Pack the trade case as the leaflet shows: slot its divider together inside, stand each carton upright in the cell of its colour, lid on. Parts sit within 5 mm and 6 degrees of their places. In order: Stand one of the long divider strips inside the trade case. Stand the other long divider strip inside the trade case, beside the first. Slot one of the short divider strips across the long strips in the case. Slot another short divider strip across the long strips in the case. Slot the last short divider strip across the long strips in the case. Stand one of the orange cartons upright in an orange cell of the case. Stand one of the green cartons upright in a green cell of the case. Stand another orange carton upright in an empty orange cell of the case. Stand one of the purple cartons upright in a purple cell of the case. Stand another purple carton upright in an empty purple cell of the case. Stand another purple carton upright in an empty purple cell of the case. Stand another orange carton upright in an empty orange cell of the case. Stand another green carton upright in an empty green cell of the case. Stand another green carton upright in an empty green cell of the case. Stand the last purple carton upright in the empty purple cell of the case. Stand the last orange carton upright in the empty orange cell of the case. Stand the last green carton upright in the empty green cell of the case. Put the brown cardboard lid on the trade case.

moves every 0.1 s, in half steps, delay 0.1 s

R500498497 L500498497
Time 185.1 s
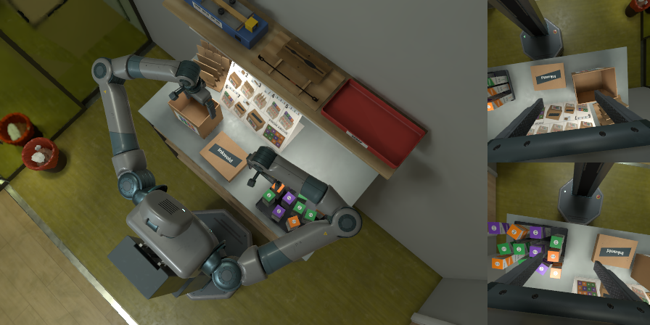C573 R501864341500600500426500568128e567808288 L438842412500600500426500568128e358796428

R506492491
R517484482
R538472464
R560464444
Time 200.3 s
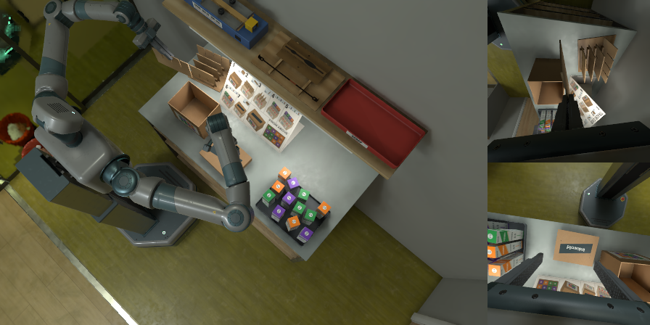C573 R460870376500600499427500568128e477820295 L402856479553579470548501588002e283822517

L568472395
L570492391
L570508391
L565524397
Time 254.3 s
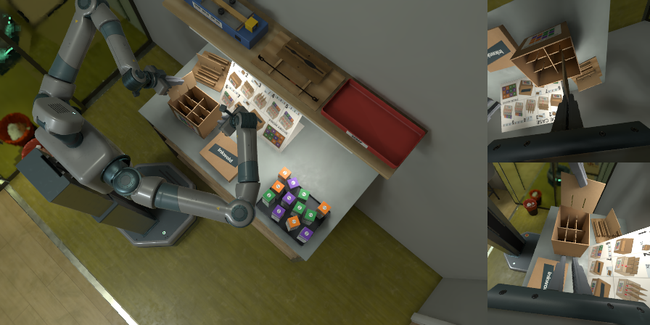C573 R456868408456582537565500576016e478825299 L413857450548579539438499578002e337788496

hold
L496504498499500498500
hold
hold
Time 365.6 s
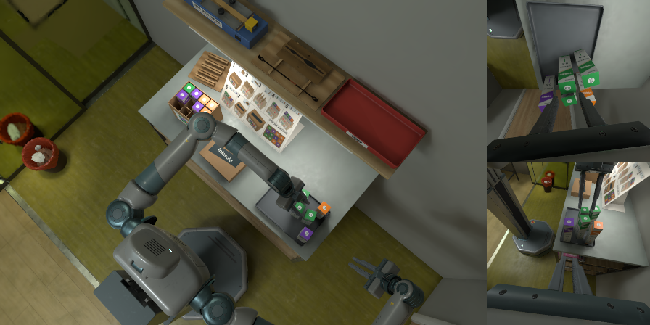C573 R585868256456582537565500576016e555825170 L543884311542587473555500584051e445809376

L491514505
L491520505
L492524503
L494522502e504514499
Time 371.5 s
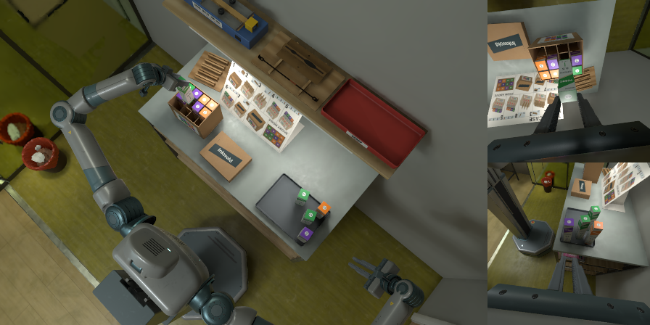C573 R585868257456582537565500576016e556826170 L418845445532587538424500564041e318806390

L499542486513500500500
L500544480518500501500
L500540480518500501500
L499534486513500500500e492508496
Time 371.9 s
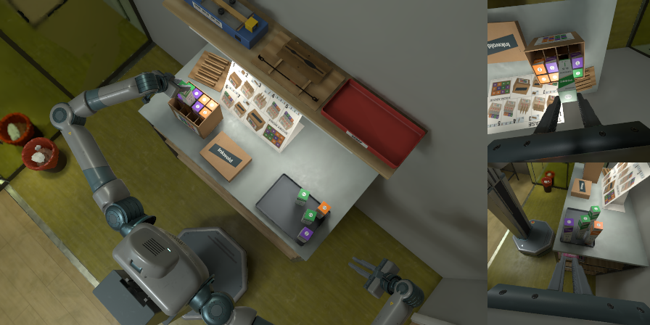C573 R585868257456582537565500576016e556826170 L418852443532584544424495565041e316810390

L499530493507502499500
L499522493
L499514488
L499510483
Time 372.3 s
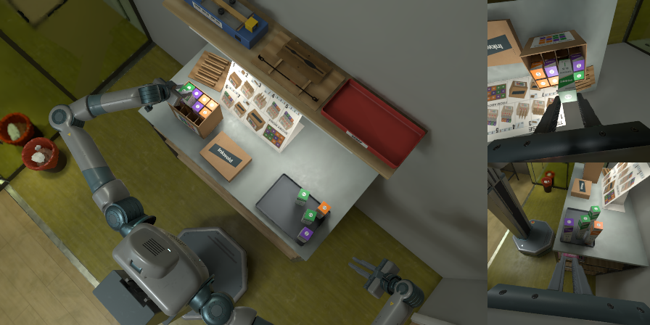C573 R585868257456582537565500576016e556826170 L418858441532581549424491565041e314812389

L498508481
L497510487500498500500
L498510494
L499506496500500500500
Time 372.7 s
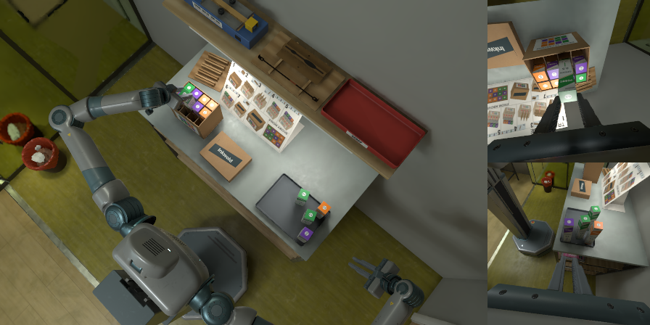C573 R585868257456582537565500576016e556826170 L418860439532581550424491564041e313813389

hold
hold
hold
L498512507494500499500
L496526518489500499500
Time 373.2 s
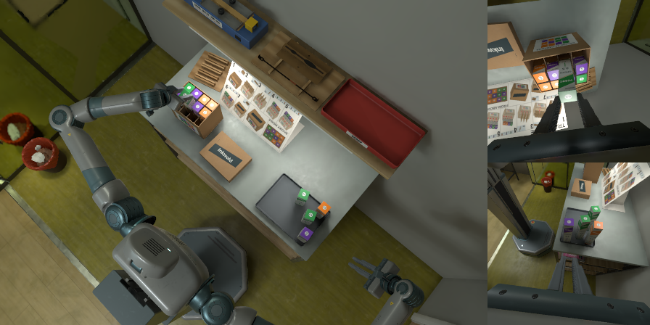C573 R585868257456582537565500576016e556826170 L418861439532580550424490564041e313813389

L495544529482500499500
L496554534479500499500
L495564526483500498500
L497570515
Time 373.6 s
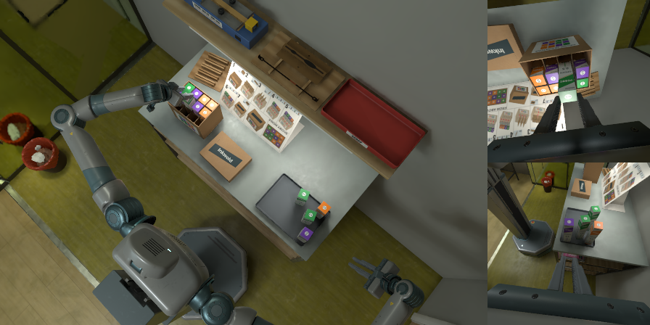C573 R585868257456582537565500576016e556826170 L418868443532585542424497565041e315814390

L496572505497500500500
L497570500
L498558497e506506505
L498542497
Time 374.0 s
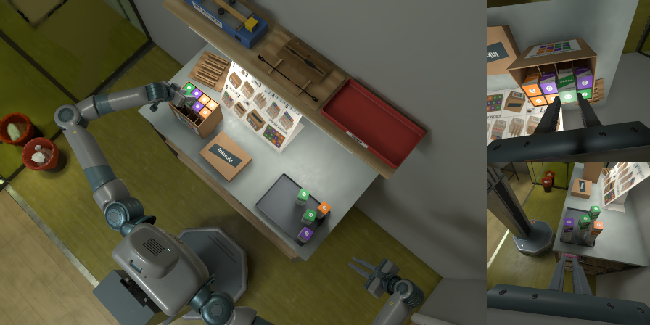C573 R585868257456582537565500576016e556826170 L418881445533586538424500565041e315817391

L498520497
L499508498500500500510
L499500498500500500507
hold
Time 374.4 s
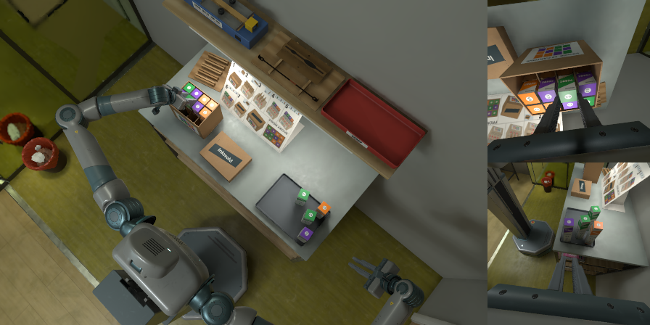C573 R585868257456582537565500576016e556825170 L418887445533586538424500565049e316817391

hold
hold
hold
hold
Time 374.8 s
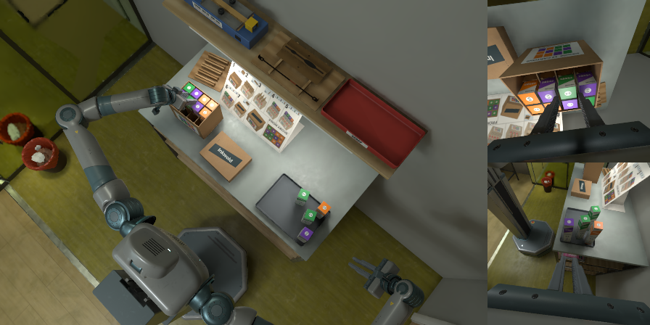C573 R585868257456582537565500576016e556825170 L418887445533586538424500565048e316817391

L499484498
L502470493
L520464480502506499500
L541468461502512499500
L565472440500518500500
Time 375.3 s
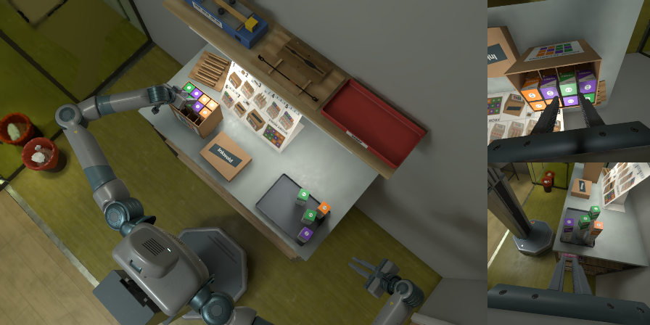C573 R585868257456582537565500576016e556825170 L419883444533586538425500566048e316817391

L582474423500524500500e551466524
L592478416500526500500
L594478412500528500500
L594482409500528500500
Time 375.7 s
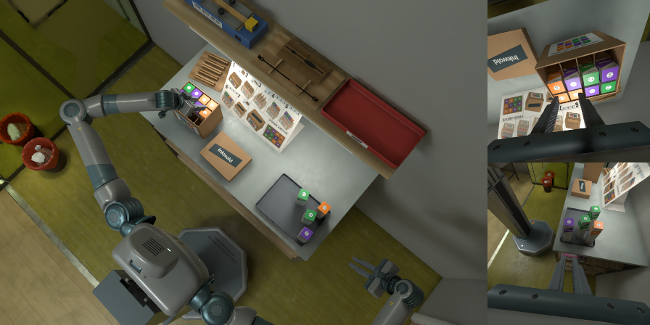C573 R585868257456582537565500576016e556825170 L433879432538586534434500575048e323812394

L595482411499528498500e578464525
L595484411499528498500
L595484411499528498500
L594488409500528500500
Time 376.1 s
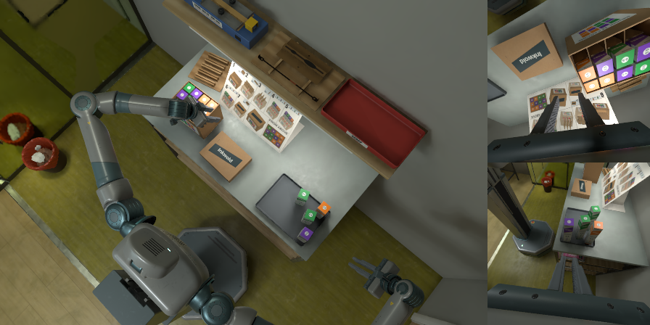C573 R585868257456582537565500576016e556825170 L450876416543586527448500585048e337806399

L594490409500528500503e599470517
L594490409499528498500e601470513
L592492410499528498500e603472509
L592496410499528498500e606480506
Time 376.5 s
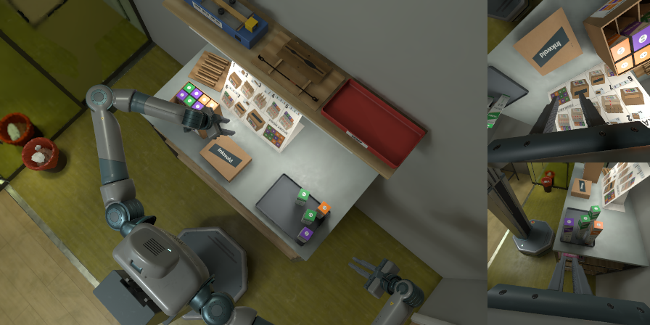C573 R585868257456582537565500576016e556826170 L468874400547586519464499593051e354800402

L592502410500528500500e611486503
L594506412500528500500e611492500
L594506412499528498500e612496494
L591508412499528498500e611498490
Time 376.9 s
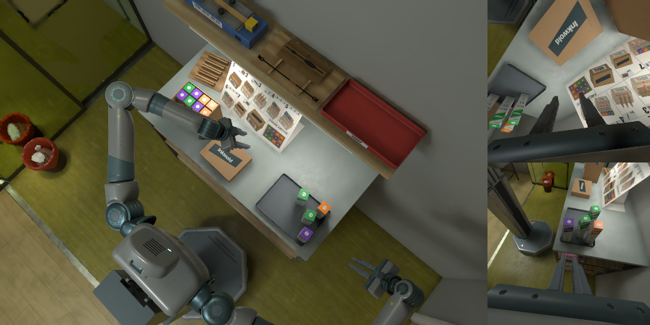C573 R585868256456582537565500576016e556826170 L486874383549587510481499598051e374796403

L591506412499528498500e610502485
L591506412500528500500e612504481
L592508410499528498500e613508476
L592508410499528498500
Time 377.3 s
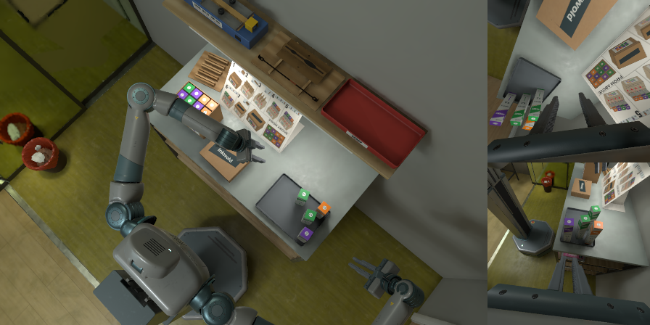C573 R585868256456582537565500576016e556826170 L503876367550587501498500600051e394796400

L591510412499528498500
L591508412500528497500
L591510412500528497500e604520457
L591510412502528499500
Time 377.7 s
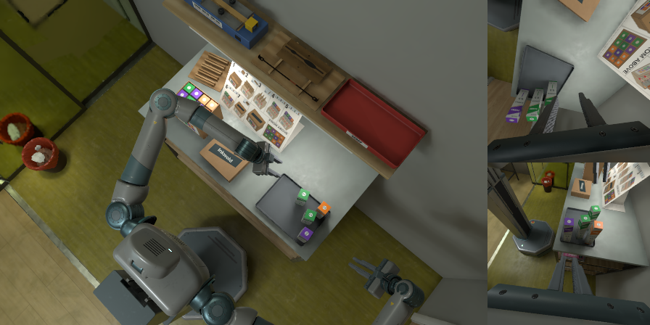C573 R585868256456582537565500576016e555825170 L521878351549587492516500599051e414799395

L589512413500526500500
L585514417499524498500
L576514425499522498500e585538449
L557516443500518497500e564530458
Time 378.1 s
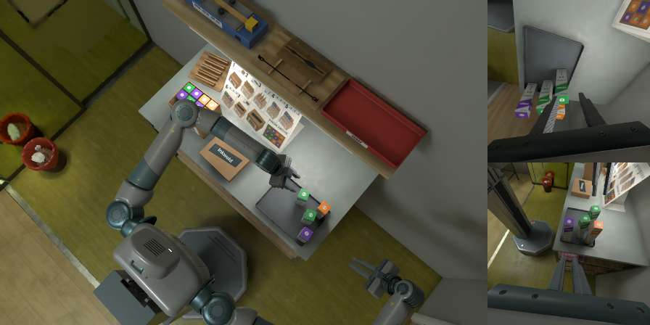C573 R585868256456582537565500576016e555826170 L538881335547587484532500595051e432803386

L536512462500512497500
L515508481
hold
hold
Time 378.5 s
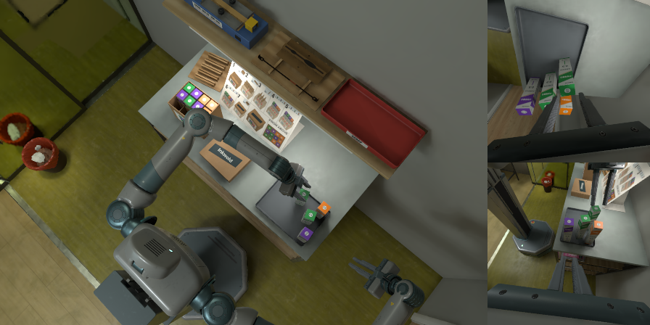C573 R585868256456582537565500576016e555826170 L546883327546587480541500591051e441807380

L497498500500500500500
hold
hold
L496512501
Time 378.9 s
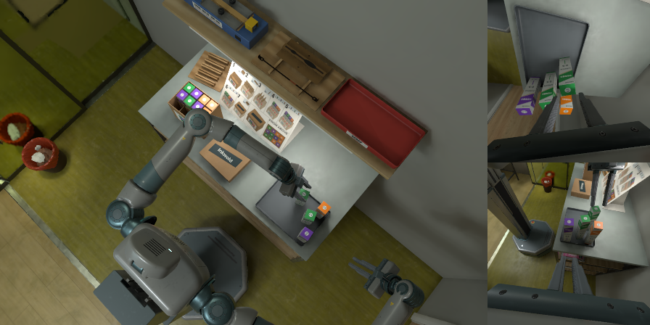C573 R585868256456582537565500576016e555826170 L546884327546587480541500591051e441807379

L496524501
L494532502
L496530501
L496518498
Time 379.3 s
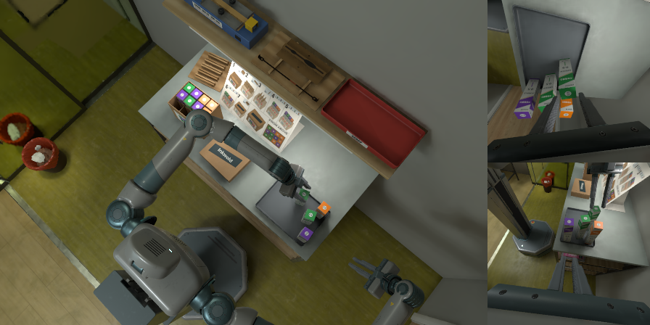C573 R585868256456582537565500576016e555826170 L546887327546587480541500591051e442810380

hold
L496500498
L497498500500500500486
hold
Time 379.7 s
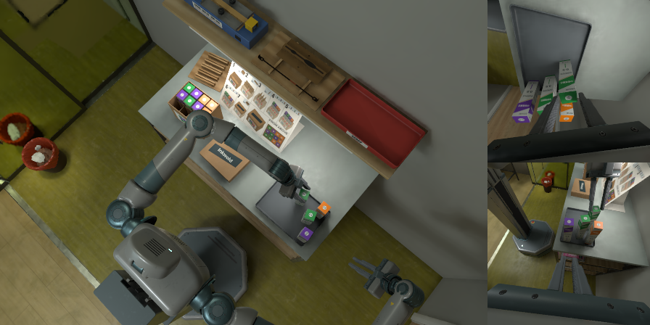C573 R585868256456582537565500576016e555826170 L546890327546587480541500591051e442811380

hold
L497498500
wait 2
L497486500
L496470501
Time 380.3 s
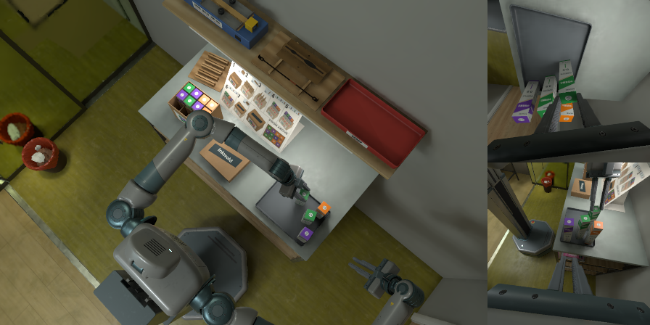C573 R585868256456582537565500576016e555826170 L546890327546587479541500591040e442811380

L492450503500498500500
L485436509500496500500e485460504
L464424525500490500500e464444515
L442418543500486500500e441436528
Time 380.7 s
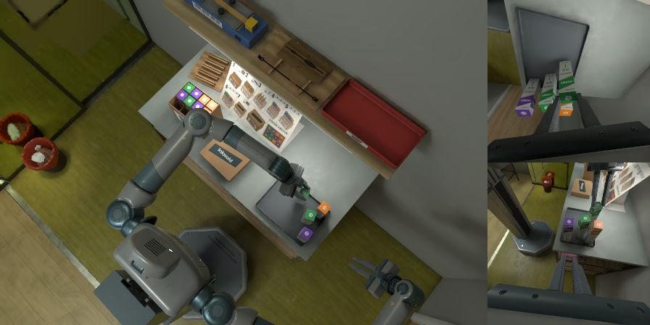C573 R585868257456582537565500576016e555826170 L546883328546587480540500592040e440807380

L424420559500482500500
L415426566500478500500
L408436571500476500500
L405442574500476500500e401452536
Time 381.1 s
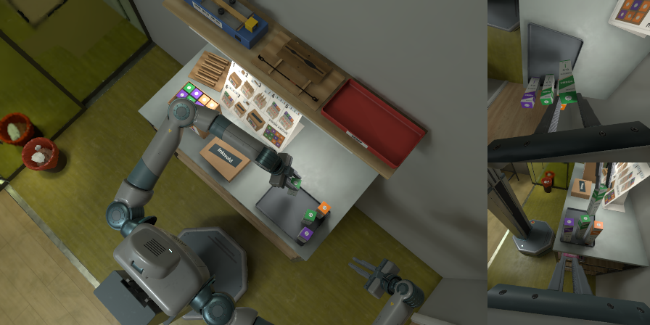C573 R585868256456582537565500576016e555825170 L534869337548587485530500596040e427795386

L404450575500476500500
L399456576500474500500
L396464578501474502500
L397466580501474502500e393480525
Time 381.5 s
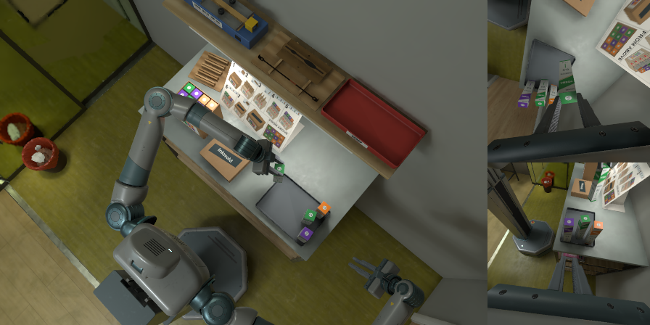C573 R585868256456582537565500576016e555825170 L517860351550586493514500599040e408787393

L397468580500472500500e391482519
L397470580498472501500e391490516
L396470581498472501500e389496513
L396468581501474502500e391500509
